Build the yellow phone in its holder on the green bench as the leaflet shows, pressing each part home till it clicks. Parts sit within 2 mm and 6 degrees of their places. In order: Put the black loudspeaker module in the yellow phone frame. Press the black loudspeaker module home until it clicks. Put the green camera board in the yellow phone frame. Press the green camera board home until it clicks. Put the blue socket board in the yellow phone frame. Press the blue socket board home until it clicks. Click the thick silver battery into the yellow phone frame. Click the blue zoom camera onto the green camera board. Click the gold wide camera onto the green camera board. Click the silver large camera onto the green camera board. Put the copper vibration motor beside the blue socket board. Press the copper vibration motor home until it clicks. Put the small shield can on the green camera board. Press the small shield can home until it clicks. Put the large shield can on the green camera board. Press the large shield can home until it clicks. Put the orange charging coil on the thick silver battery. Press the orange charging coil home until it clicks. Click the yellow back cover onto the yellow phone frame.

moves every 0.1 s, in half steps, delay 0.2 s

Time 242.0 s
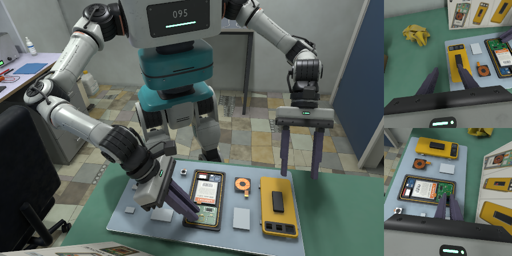C539 R494639332554584490481500402011e399581386 L561625348488579439402500520062e594591457

R496522504
R496526504
R496528504
R496528504
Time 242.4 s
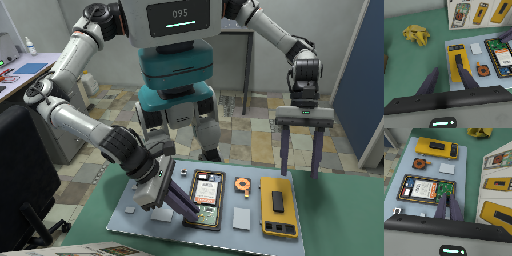C539 R494639332555583489481499402011e398581387 L561625348488579439402501520062e594591457

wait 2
R498516502
R500504500502500504510
R500502500502500504508
hold
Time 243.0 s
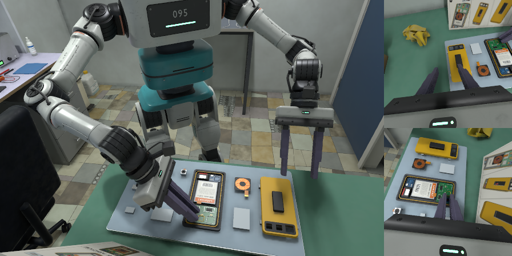C539 R494639332555583489481500402011e398581386 L561626348488579439402500520062e594591457

hold
R500502500500500500500
hold
R500502500
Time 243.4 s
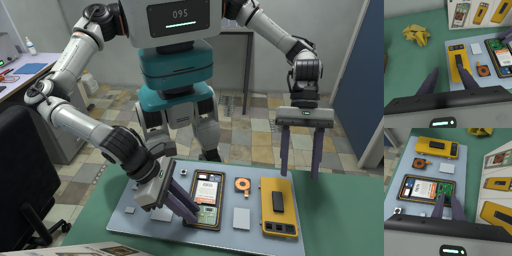C539 R494639332554584490481500402019e399581386 L561625348488579439402500520062e594591457

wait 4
R500490502
R498478506
R490470522
R479470544500500500509
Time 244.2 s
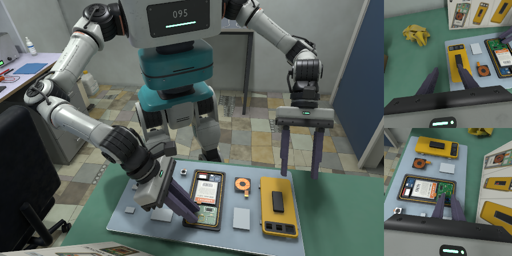C539 R493638332554584490481500402019e398580386 L561626348488579439402500520062e594591457

R469474566500500498500
R463482582
R459492591
R459498589
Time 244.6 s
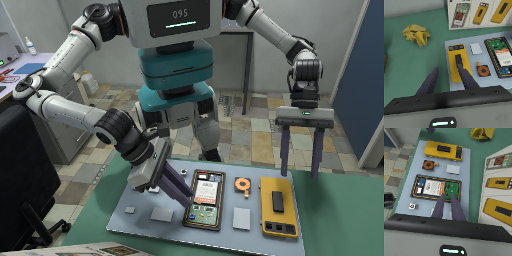C539 R488632344554583489481499402028e385578391 L561625348488579439402500520062e594591457

R465502580
R471506568
R477510554502500498500
R481510542
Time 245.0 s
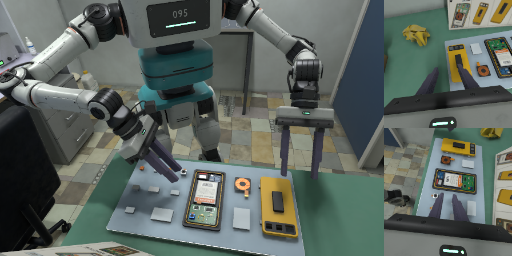C539 R480631363555583489480499402028e373575400 L561625348488579439402500520062e594591457

R486510528
R492512514
R498508506
hold
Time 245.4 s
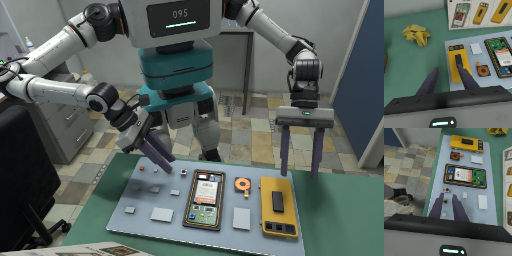C539 R476633371555583489480500402028e368574404 L561625348488579439402500520062e594591457

hold
R500500500
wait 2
R500508500
R500516500500498500492e502498498
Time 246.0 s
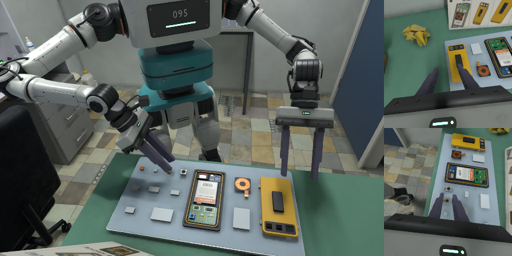C539 R476634371555583489480500402028e368574404 L561625348488579439402500520062e594591457

R500518500
R500516500498500500488
R500514500
R502508500
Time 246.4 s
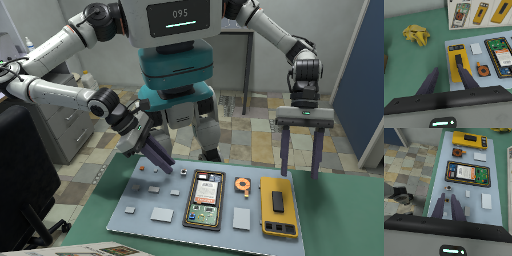C539 R476638371555583489481500402016e369574404 L561625348488579439402500520062e594591457

R500504500
R500502500
R500500500500500500497
hold
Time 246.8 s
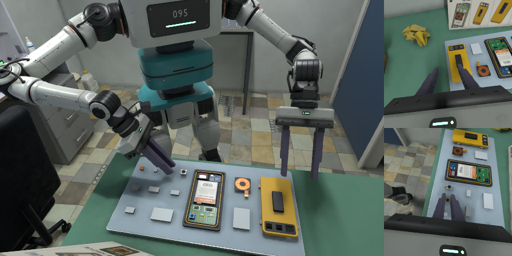C539 R476639371555583489481500402013e369575404 L561625348488579439402500520062e594591457

R500500500500500500487
hold
hold
hold
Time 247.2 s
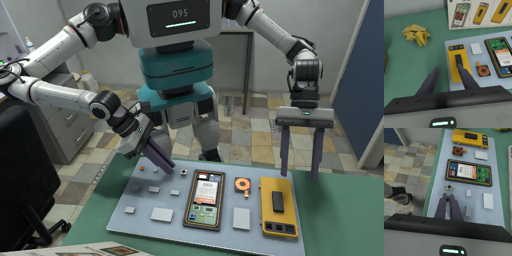C539 R476639371555583489481500402011e369575404 L561626348488579439402500520062e594591457

R500490498
R502480496
R512474482
R522470466
R533476446
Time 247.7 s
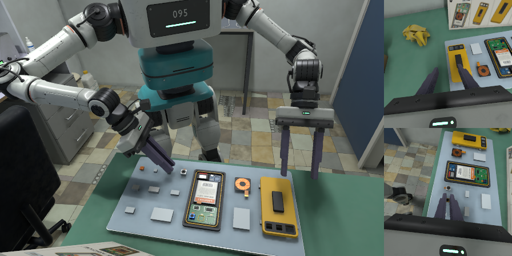C539 R477635369555583489481500402011e370574402 L561625348488579439402501520062e594591457

R543482429
R547486421
R549492419
R547500421
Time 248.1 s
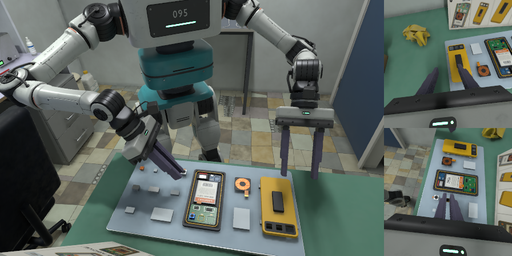C539 R487631352555583490482500402011e381577394 L561626348488579439402501520062e594591457

R543506427
R537510436
R531512446
R523516458
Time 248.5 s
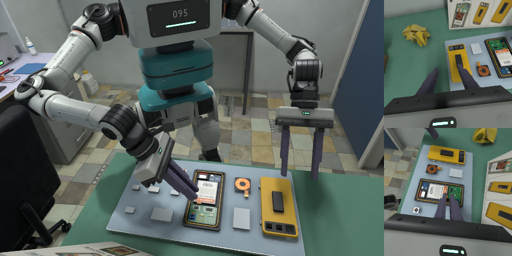C539 R496632339555583490482501402011e396579386 L561626348488579439402501520062e594591457

R518518468
R510516480
R504514490
R502508496
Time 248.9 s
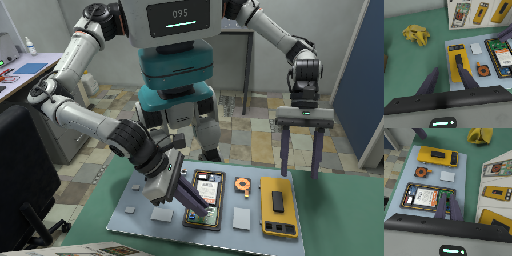C539 R500635331555583489481500402011e403580384 L561626348488579439402501520062e594591457

hold
hold
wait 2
R496506500
R494510502
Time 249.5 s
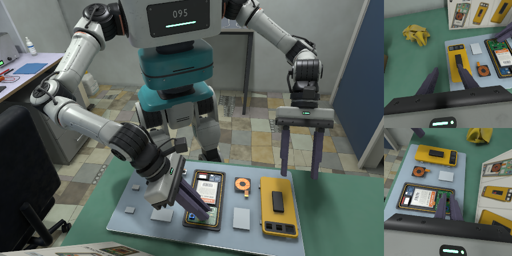C539 R500636331555583489481500402011e404581384 L561626348488579439402500520062e594591457

R496512502
R500510500
R500512500
R500514502
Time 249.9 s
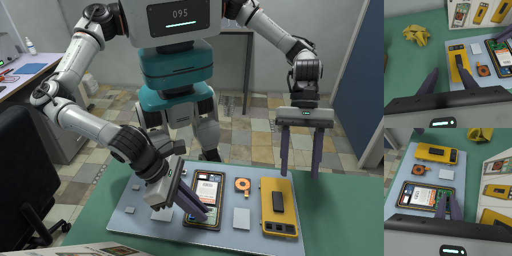C539 R499638331555583489481500402011e403582385 L561626348488579439402500520062e594591457

R498516502
R496522504
R496526504
R496528504
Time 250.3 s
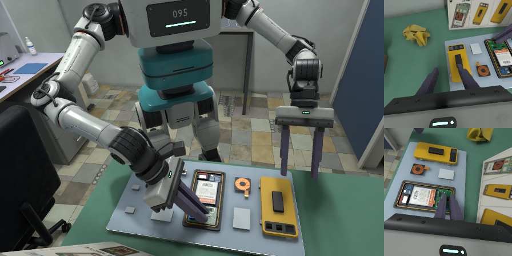C539 R499639331556582488481499402011e403582385 L561625348488579439402501520062e594590457

R496528504504500504500
hold
hold
R498514502
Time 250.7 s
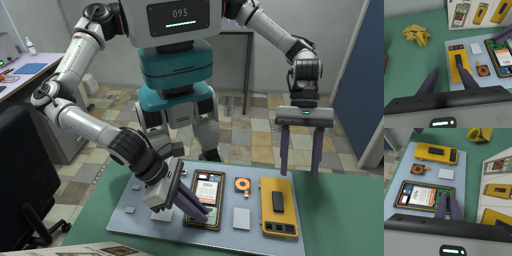C539 R499639331557582488481499402011e403582385 L561625348488579439402501520062e594591457

R500504502502500504510
R500502500502500504508
hold
hold
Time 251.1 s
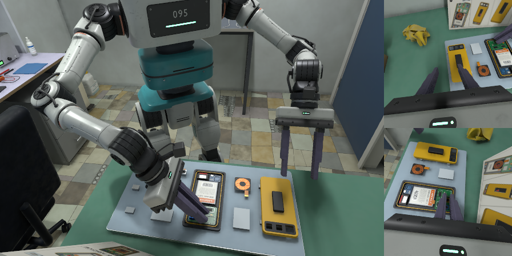C539 R499639331555583489481500402011e403582385 L561626348488579439402500520062e594591457

R500502500500500500500
hold
hold
hold
R500490502
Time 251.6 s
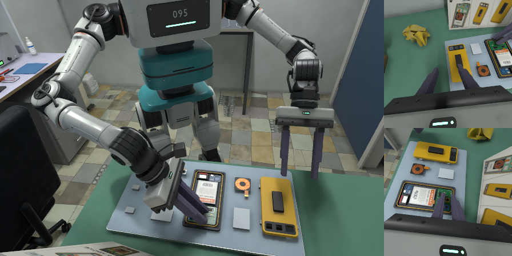C539 R499639331555583489481500402019e404582385 L561625348488579439402500520062e594591457

R498480506
R492470522
R487468542500500500514
R479474564
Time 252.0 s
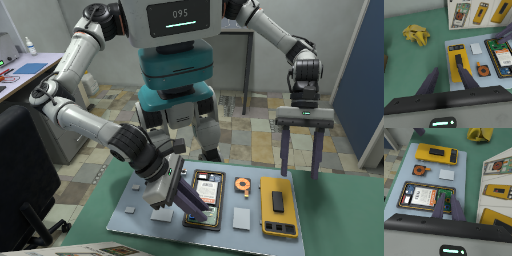C539 R499635333555583489481500402019e401581385 L561626348488579439402500520062e594591457

R473484580500500498500
R471492588e434490527
R473498586
R477502576
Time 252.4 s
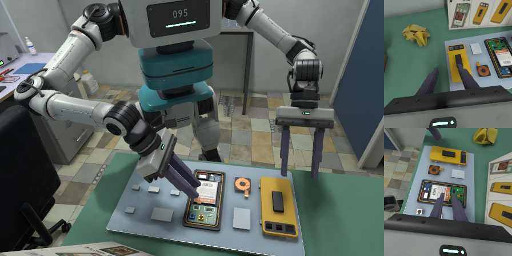C539 R493631350556582488480499402033e388579390 L561625348488579439402500520062e594591457

R479506566
R483508554502498498500
R487510540
R492512526
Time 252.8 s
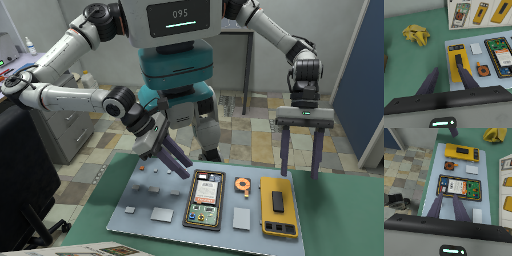C539 R489632365556582489480500402033e379578396 L561625348488579439402500520062e594591457

R496510514
R498506506
hold
hold
